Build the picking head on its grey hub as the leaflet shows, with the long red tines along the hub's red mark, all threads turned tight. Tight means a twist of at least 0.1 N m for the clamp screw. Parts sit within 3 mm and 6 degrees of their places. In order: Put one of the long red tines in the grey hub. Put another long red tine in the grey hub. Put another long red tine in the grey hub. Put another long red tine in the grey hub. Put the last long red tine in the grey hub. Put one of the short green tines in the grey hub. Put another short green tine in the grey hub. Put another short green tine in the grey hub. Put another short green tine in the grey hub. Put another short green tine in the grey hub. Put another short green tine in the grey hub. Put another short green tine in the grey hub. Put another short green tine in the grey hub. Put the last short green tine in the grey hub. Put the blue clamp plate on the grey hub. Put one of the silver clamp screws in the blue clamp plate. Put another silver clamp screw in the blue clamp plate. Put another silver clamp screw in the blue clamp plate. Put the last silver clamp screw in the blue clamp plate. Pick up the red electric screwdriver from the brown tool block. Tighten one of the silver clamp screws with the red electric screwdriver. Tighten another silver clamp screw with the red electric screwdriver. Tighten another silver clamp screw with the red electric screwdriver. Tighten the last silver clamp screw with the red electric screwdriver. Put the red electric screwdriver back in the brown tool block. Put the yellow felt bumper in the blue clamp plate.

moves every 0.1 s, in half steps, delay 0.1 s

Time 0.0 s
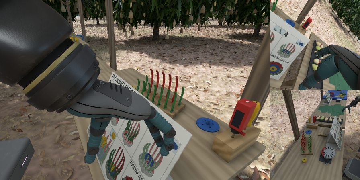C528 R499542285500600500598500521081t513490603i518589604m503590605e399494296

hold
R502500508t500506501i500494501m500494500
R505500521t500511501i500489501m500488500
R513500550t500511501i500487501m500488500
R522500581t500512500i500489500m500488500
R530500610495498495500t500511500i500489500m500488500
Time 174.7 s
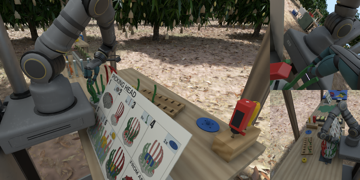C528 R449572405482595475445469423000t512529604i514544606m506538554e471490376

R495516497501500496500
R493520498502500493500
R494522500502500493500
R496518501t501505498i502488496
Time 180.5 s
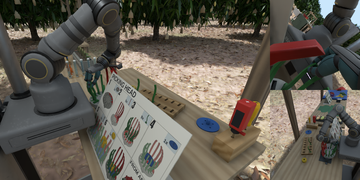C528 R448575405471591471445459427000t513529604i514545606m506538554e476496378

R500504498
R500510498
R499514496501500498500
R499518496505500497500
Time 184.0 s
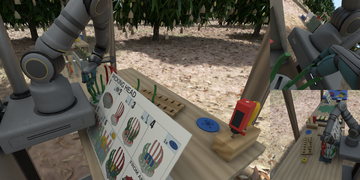C528 R447576405499597477455479413000t514529605i514544606m506538554e467487380

R498498500506474476500
R500498500505478480500
R500498502504482484500
hold
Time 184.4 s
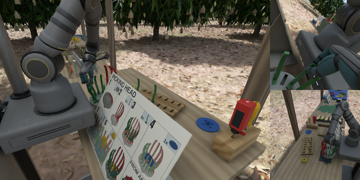C528 R447576405515597481465487407000t514528605i514545606m506538554e462484382

hold
hold
R504494499502498500500t498510497
R504490501502494500500
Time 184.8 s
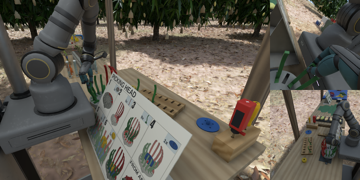C528 R447576405518597482468488406000t515528605i514545606m506538554e462484382

R506488500500492498500
R504488501500492500500
R504492501500494500500
R502498501
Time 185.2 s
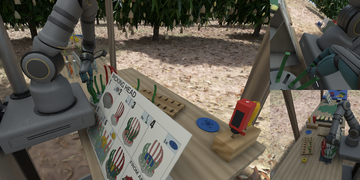C528 R448574406519597483472489405000t514528605i514545606m506538554e460483381

R502504500
R502510500
R504514499502500501500
R505520497505500503500
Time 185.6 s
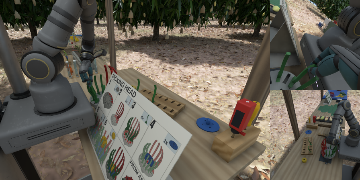C528 R448574406519597483473489404000t512529604i514545606m506538554e461483382

R507520494505500505500
R506520492505500505500
hold
hold
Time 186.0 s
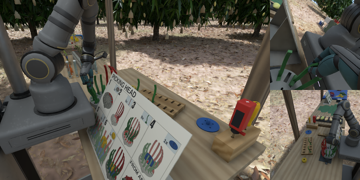C528 R448577405517598486473491404000t512530604i514545606m506538553e462484381

R504508499
hold
hold
R504500499
R504494499
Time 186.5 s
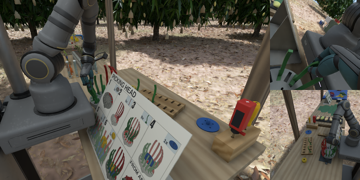C528 R449578405517598487473491404000t512530604i514546606m506538553e462484380

R504490499
R502486500e486490493
hold
hold
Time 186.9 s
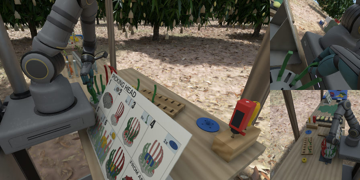C528 R449576405517598487473492404000t512530604i514546606m506538553e460482379

hold
hold
R502498500502506501500
R502498500504514501500t503508498i502490497
R502500500507522504500
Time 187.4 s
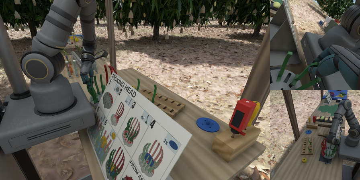C528 R449575405516598487472492404000t512530604i514546606m506538553e460482378

R501500498507528504500
R501500498510532506500
R501500498510534506500
R501500498510534506500
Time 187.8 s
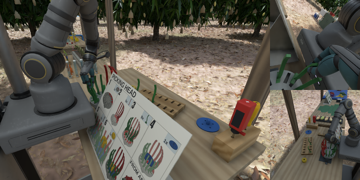C528 R449576405512599489456495410000t513529605i515544606m506538553e459481374

R502500500510534506500
R502500500507528504500
R502500500507522504500
R501500498505514503500
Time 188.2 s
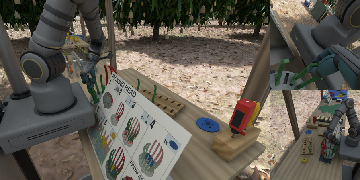C528 R449576405507599493440498420000t513529605i515544606m506538553e459480370

hold
hold
hold
hold
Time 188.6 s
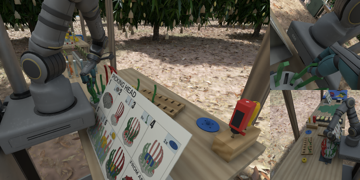C528 R449576405506600494437499423000t513529605i515544606m506538553e458480369

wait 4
R500502500
R497502503
R495502505
R496502507
hold
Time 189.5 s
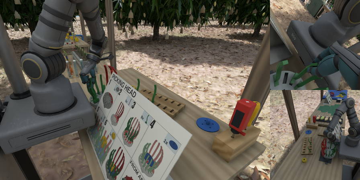C528 R448576405506600494437499423000t513529605i515544606m506538553e459480370

hold
hold
R502500501
R502504501
R502508501
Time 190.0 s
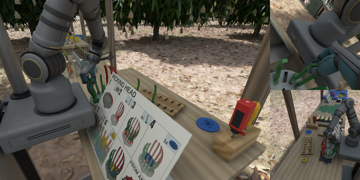C528 R448577406506600494437499423000t513529605i515544606m506538553e459481371

R500512500
hold
hold
R502500500
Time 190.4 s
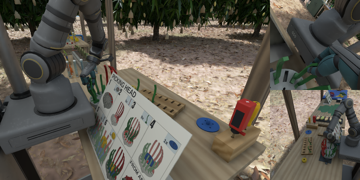C528 R448578406506600494437499423000t513529605i515544606m506538553e461482371

R502500500
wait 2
R503506495502500501500
R504512493507500502500
R504516491509500504500
R504516491511500503500
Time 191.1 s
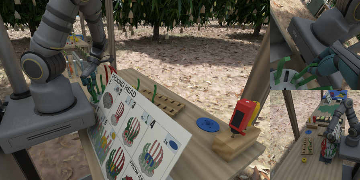C528 R448580405505600497437501423000t513529605i515544606m506538553e461482370

hold
hold
hold
hold
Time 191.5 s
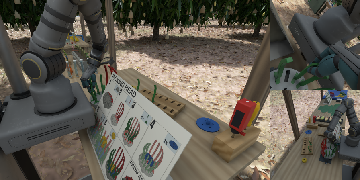C528 R448581405504600500437503423000t513528605i514544606m506538553e461482369

R502500500t501505499i500496499
Rt499500500i500501500
R502498500t500499500
R502494500t500498500i500502500
R502484501t501498500i500503501
R505470503t501498499i500505500
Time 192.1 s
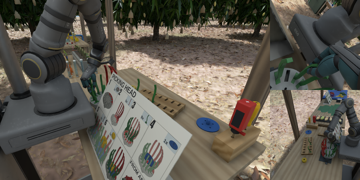C528 R448580405504600500437503423003t512525605i515545606m506538553e460481368

R505454505t501493499i499514499m500499503
R506444507t500491499i498515499m500500505
R511438512t500495500i499511498m500500505e466482486
R522436521t500499500i499505499m500500505e475488492
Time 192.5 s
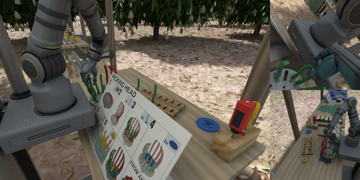C528 R449572406504600500437503423017t513518604i513558605m506537558e455478365

R545430540502500500500t500502500m500499504e490496502
R567428560505502497500e509504512
R587430575511502493500
R599438582514504490500
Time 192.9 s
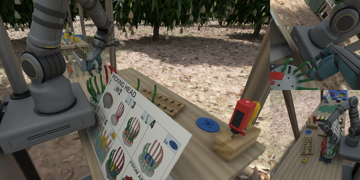C528 R459559415505600503436506423015t513520604i513559605m506536562e455478367

R608454586516506490500
R614474585516506490500
R616506584514506490500
R613534581512504491500
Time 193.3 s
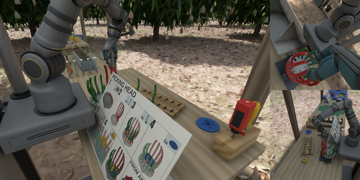C528 R478553430511599512434516426015t513520604i513559605m506536562e466485373

R606562578
R598580577
R589592575
R578596571501500498500
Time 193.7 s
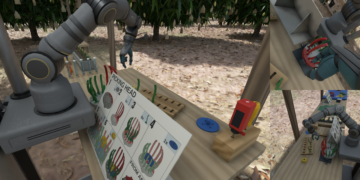C528 R495565443513598514434519428015t513520604i513559605m506536562e477500386

R563592561
R545582547
R528566528
R517550516
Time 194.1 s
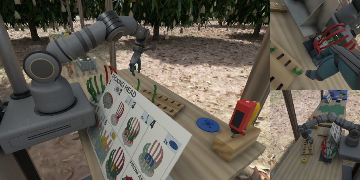C528 R504580453513598515434520428015t513520604i513559605m506536562e480514398

R508530506
hold
hold
hold
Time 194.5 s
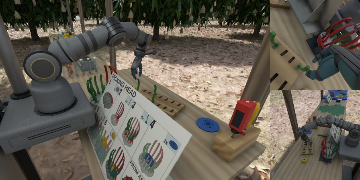C528 R505584453514598515434521428015t513520604i513559605m506536562e480516399

hold
R502506500502502500500t500504500i500496500
R502514500501504498500
R504524501i500496500
R505526503t500503500i500496500
R505522503500502500500t500503500i500496500
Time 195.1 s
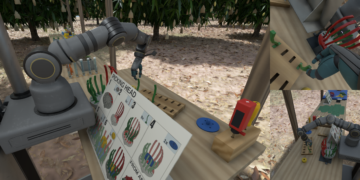C528 R505586454515598515433522429009t513524604i513555605m506536562e480517399

R502514501i500496500
R502506500t499503500i500496500
R502502500t499503500i500496500
Rt500503500i501496500
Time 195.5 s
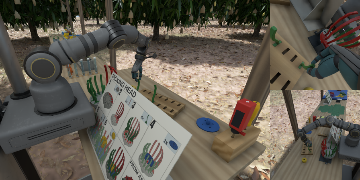C528 R506589454515598515432521430004t513527604i513550605m506536562e480519400

R502498500t500504500i501496500
R500484498i500496500
R500468498t500499500i500498500
R501448498t500503499i500496498
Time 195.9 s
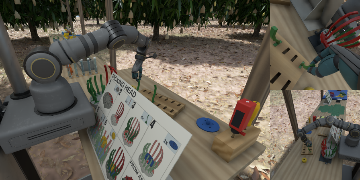C528 R506588454515598515432521429000t513529605i513547606m506536562e480518400

R502436493500504500500t501507498i501493497m500500497
R510422481500518500500
R515414463500534500500t501508498
R528420439500554500500m500500497
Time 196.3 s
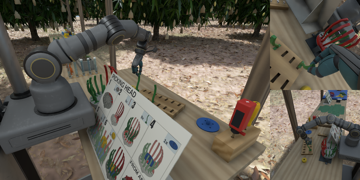C528 R507577453516598514429522433000t513530604i514546605m506536559e480512397

R535436419500568502500e513458420
R544464404500578502500m500500497
R546486396500582502500
R549506393500582500500m500500498
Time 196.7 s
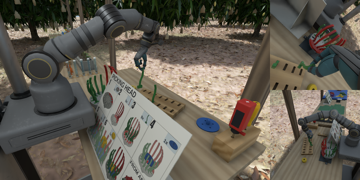C528 R513567439520598507408522467000t513530604i514546605m506536556e482505382

R549514393500582500500
R554516394500582500500
R555510398500578500500m500501499
R556502403500568500500
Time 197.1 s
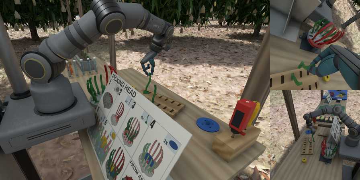C528 R522569420521598497403522514000t513530604i514546605m506536555e481501368

R554494410500554500500
R544492427500534500500
R532490447500518500500
R517492471
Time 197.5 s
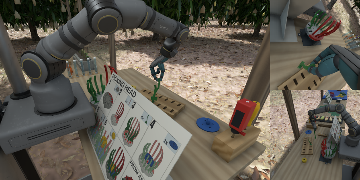C528 R530568405520598491412522543000t513530604i514546605m506537554e480501361

hold
hold
R500500500
hold
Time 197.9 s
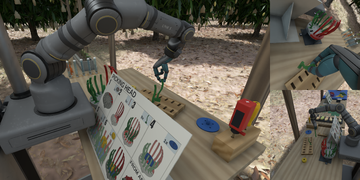C528 R532567403519598490413522544000t513530604i514546605m506537554e481501361

hold
hold
hold
hold
R500500502
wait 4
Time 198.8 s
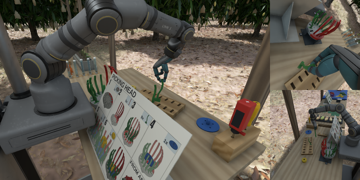C528 R532568403519598490413522544000t513530604i514546605m506537554e481501361

B498505500
B495513500
R496498501 B490524500
B486533500
B483542500
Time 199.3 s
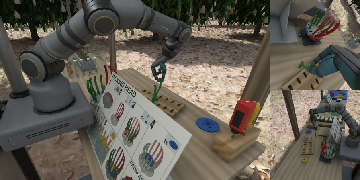C528 R527568407519598490413521544000t513530604i514546605m506537554e474501366

B480550500
B477557500
B475562500
B474566500
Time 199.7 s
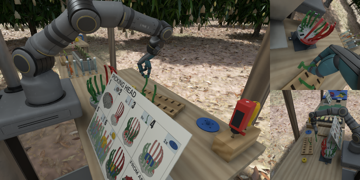C528 R509568421519598490413522544000t513530604i514546605m506537554e455501381

B473568499
B472569499
B472568500
B473565500
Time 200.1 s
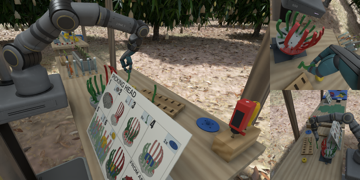C528 R486568439519598490413522544000t513530604i514546605m506537554e432501399

B475561500
B477556500
B480550500
B483542500
